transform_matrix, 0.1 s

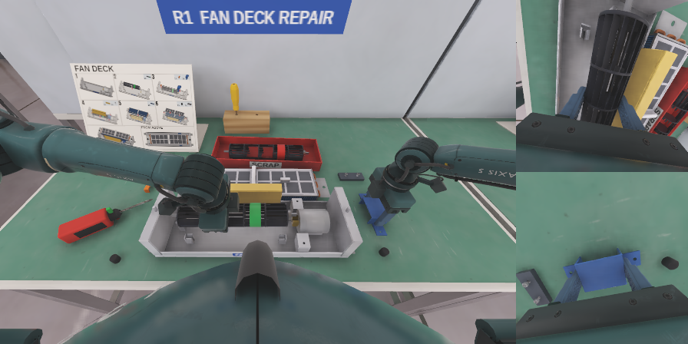R 405 -332 18, -1 -1 -100, -100 0 1, 68. L 356 83 74, 26 -2 -96, 96 0 26, 57. Base. Head 0 47. Camera 109 0 496, 68 0 -73, 0 -100 0
right matrix: -0.002 -1.000 -0.008 0.405 -1.000 0.002 -0.014 -0.332 0.014 0.008 -1.000 0.018; gripper: 0.068
left matrix: 0.000 0.964 0.265 0.356 1.000 0.004 -0.017 0.083 -0.017 0.265 -0.964 0.074; gripper: 0.057
base: 0.000 0.000 0.000
head: -0.002 0.821

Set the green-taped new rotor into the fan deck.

right matrix: -0.003 -1.000 -0.007 0.405 -1.000 0.003 -0.012 -0.332 0.013 0.007 -1.000 0.018; gripper: 0.059
left matrix: 0.010 0.957 0.290 0.356 1.000 -0.004 -0.019 0.080 -0.017 0.290 -0.957 0.073; gripper: 0.047
head: 0.001 0.820
